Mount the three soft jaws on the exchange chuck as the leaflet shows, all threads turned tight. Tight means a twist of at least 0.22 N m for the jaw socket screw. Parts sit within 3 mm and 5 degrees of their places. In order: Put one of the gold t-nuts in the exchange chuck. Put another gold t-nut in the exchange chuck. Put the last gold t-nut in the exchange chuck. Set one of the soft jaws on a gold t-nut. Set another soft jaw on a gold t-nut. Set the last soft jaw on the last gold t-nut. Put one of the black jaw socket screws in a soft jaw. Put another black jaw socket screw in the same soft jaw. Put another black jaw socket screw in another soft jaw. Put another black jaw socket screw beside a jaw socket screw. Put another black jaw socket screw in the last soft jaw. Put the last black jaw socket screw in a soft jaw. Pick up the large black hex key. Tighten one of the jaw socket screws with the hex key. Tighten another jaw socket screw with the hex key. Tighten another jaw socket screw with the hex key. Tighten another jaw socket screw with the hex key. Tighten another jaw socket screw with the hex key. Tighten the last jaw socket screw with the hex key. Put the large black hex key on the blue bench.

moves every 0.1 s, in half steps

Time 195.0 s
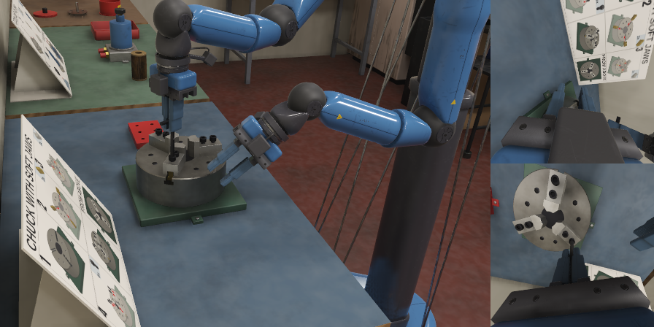C529 R469619499499600500566501425008e524575556 L493631471427564477432428516030e611612508

R500500500500614498500
R500500500500614498500
R500500500500616500500
R500500500500616500500
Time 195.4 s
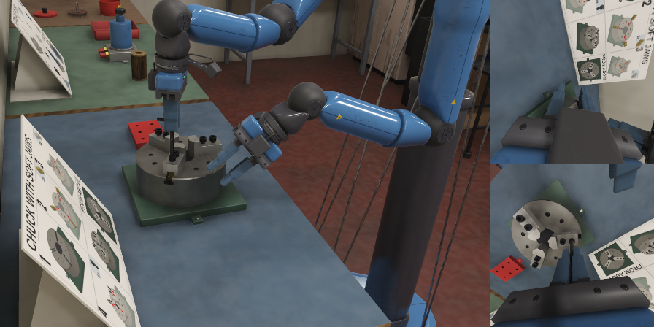C529 R468619499500600500484500401008e523574556 L493631471427564477432428516030e611612508

R500500500500614500500
R500500500500614500500
R500500500500616500500
R500500500498614500500
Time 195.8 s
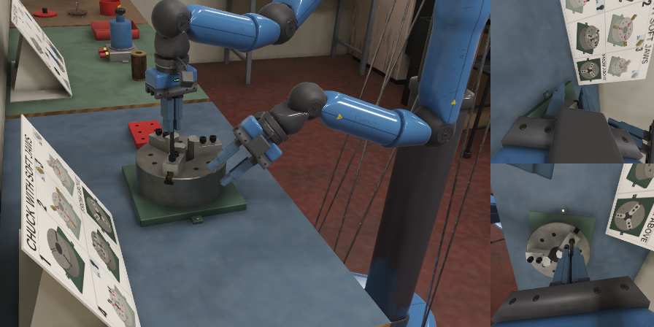C529 R468620499500600501414500449008e523574556 L493631471427564477432428516030e611612508

R500500500498614500500
R500500500500614500500
R500500500500616500500
R500500500500608500500
